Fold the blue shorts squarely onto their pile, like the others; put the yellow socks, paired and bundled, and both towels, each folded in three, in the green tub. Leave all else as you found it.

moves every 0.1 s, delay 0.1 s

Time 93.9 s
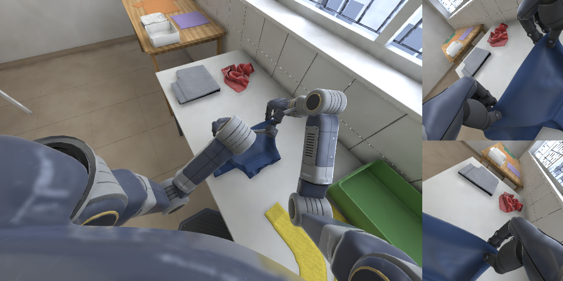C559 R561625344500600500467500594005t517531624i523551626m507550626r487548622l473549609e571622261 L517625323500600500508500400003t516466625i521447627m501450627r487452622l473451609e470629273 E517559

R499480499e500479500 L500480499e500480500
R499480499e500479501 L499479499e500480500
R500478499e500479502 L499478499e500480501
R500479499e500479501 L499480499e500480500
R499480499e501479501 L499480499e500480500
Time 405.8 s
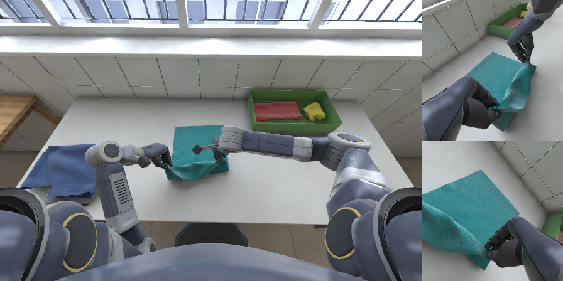C558 R510653321506597476476525594000t512538625i522552626m504552626r488547620l472549609e591595296 L460645309527594478457491410000t516463625i521450626m502452626r487453622l473451609e452632234 E500558

R500510515497500499500 L500509507498499501500
R499510514497500499500 L500510507498499501500
R499511514497499499500 L500510507498499501500
R499512513497499500500 L500511506498499501500
R500513513497499499500 L500512506498499501500
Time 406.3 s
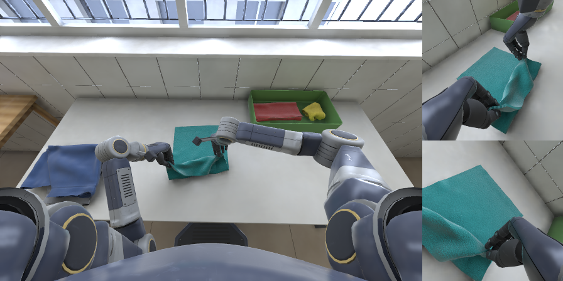C558 R509659330508595470475531592000t512538625i522552626m504552626r488547620l472549609e588595298 L460650313526593475460487409000t516462625i521450626m502452626r487453622l473451609e451633236 E500558

R500513512497499499500 L500512506498498501500
R500513510497500499500 L499512506498498501500
R500512507497500499500e493500504 L500510505499499501500
R500508504e495499503 L500506503
R500503502e498500501 L500503501500499500500
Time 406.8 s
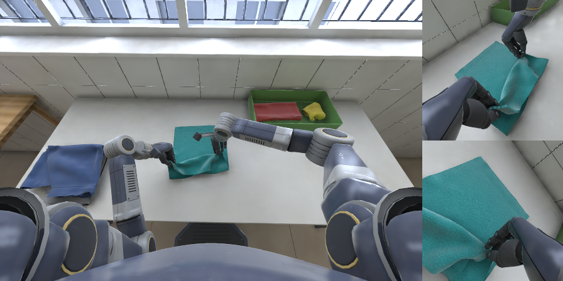C558 R509666335510593464475537589000t512538625i522552626m504552626r488546620l472549609e583595300 L460657316525593472462483409000t516462625i521450626m502452626r487453622l473451609e451633238 E500558

R500501499e499500500
hold
hold
hold
hold
R501499495 L501500495500501500500
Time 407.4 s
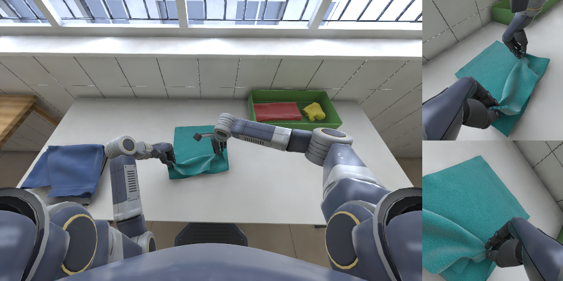C558 R509667336510593464475537589000t512538625i522552626m504552626r488546620l472549609e583596300 L460658317526593472463483409000t516462625i521450626m502452626r487453622l473451609e451633238 E500558

R501499491 L501501491501501500500
R502500486 L501503487501501500500
R502500482500499500500 L501504484502502499500
R503501480501499500500 L501504483502502499500
R503501480501499500500 L501504483502502499500
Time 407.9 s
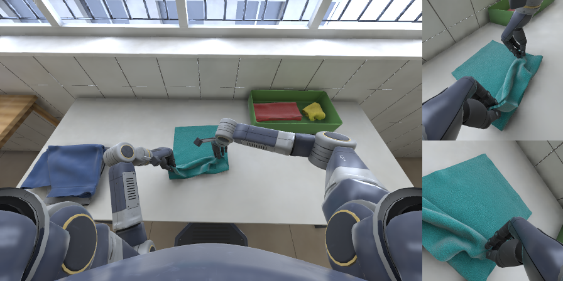C558 R510667329510593465474537589000t512538625i522552626m504552626r488546620l472549609e585597298 L461659311526593474460485409000t516462625i521450626m502452626r487453622l473451609e452632232 E500558

R502501480e507502495 L501504483502502499500
R502500481500499500500 L501504483501502499500
R503500481501499500500 L501504483501502499500
R502501480501499501500 L501504483502502500500
R502501480502499501500 L501503483502502500500
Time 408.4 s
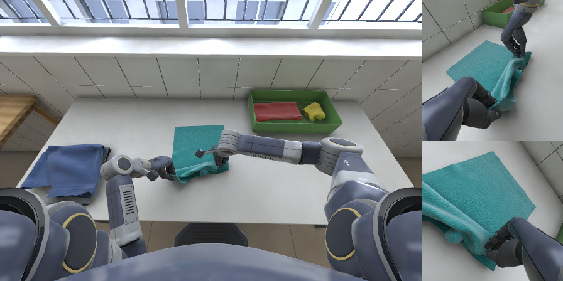C558 R511668319510594467473535590000t512538625i522552626m504552626r488546620l472549609e589599294 L461661302526593476457489411000t516462625i521450626m502452626r487453622l473451609e456630223 E500558

R502501480502498500500 L501503483502502499500
R502501480502498500500e506501495 L501503483501502499500
R502501481 L501503484501502499500
R502500485501499500500 L501502487
R502500489 L501501491501501500500
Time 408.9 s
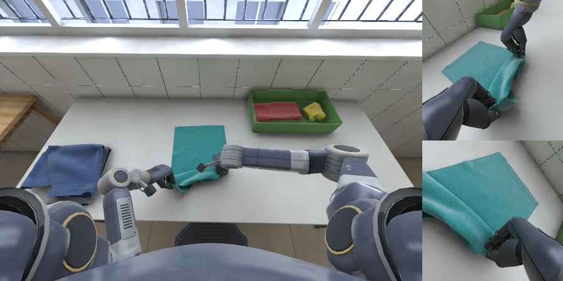C558 R512668309510595470470532590000t512538625i522552626m504552626r488546620l472549609e593601291 L462663294527594477453492412000t516462625i521450626m502452626r487453622l473451609e460627214 E500558

L500500495
R500500498
hold
hold
R500497503 L500497502
R500495507 L501494505
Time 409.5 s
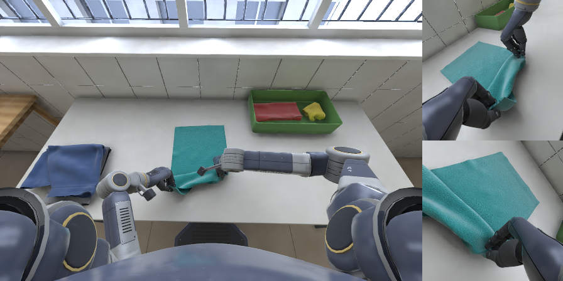C558 R513668307510595470470532590000t512538625i522552626m504552626r488546620l472549609e594601289 L462663292527594478453493412000t516462625i521450626m502452626r487453622l473451609e461625212 E500558

R499493512500501501500 L501491509499499500500
R499491515 L501489512
R499493516500501500500 L500489514499499501500
R500496517 L500491514499498501500
R500498518500501499500e496494508 L501492515499498500500
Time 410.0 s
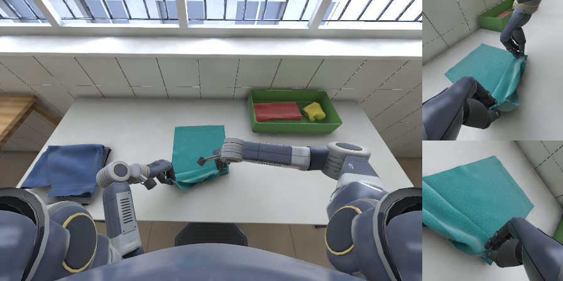C558 R512665315509595470471532590000t512538625i522552626m504552626r488546620l472549609e593599291 L462658299526594477454491411000t516462625i521450626m502452626r487453622l473451609e458628218 E500558

R500498518499501499500e495493509 L501493516499499500500
R500498519499501500500e495494508 L501495517499499501500
R500499519499501500500 L500496517499498501500
R500500518498501500500 L500497516498498501500
R500501518498501500500 L501498516498498501500
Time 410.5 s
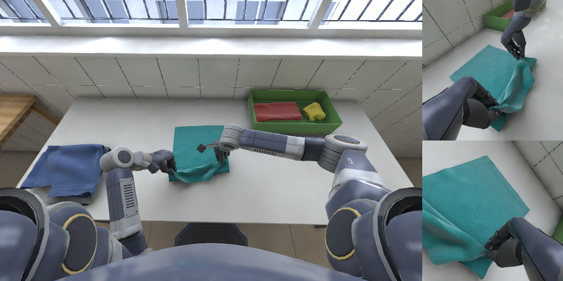C558 R512665326510594467473534590000t512538625i522552626m504552626r488546620l472549609e590596295 L462655308526593475457488410000t516462625i521450626m502452626r487453622l473451609e454631228 E500558

R500504518499501499500 L502499515499498501500
R500506517499501499500 L501500514499498501500
R499505513499501500500 L501500510499498500500
R500504508499501500500 L501499507499499500500
R500502503
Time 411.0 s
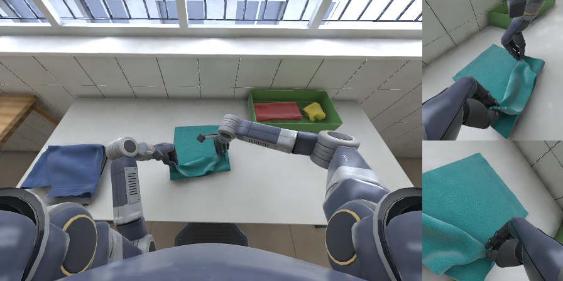C558 R512667334510593464475537589000t512538625i522552626m504552626r488546620l472549609e586596298 L463655315526593473461485409000t516462625i521450626m502452626r487453622l473451609e451633236 E500558

hold
hold
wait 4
R501499499
hold
hold
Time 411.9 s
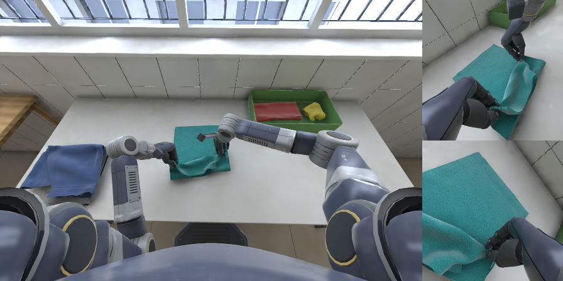C558 R512667335510593464475537589000t512538625i522552626m504552626r488546620l472549609e586596298 L463655316526593473460485409000t516462625i521450626m502452626r487453622l473451609e451633237 E500558

hold
Rt506532485i497483493m501493496r500502500l499502501
R500498500t504512494i499499498m500505498r500509501l498510502
R500497500t503487500i499518500m500516500r499526503l499522501
R500497499t503479499i499524499m500521500r499528502l500523500
R500497499t503475500i498523499m500517500r500519500l501515499
R500497499t500487500i499511500m500510500l501508499
